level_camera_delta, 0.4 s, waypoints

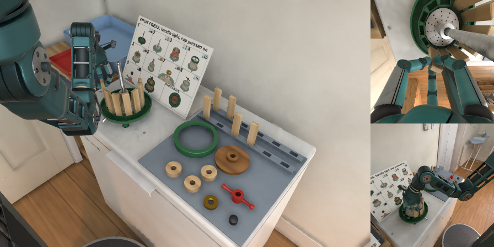R -307 628 843, 8 100 1, 32 -2 -95, 9, tips 0 -11 151, 11 7 153, -12 7 152. Base. Camera 789, 1 71 71, 100 -1 0

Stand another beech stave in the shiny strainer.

R500522502500501500491t500506497i487495494m513494493 B500500500
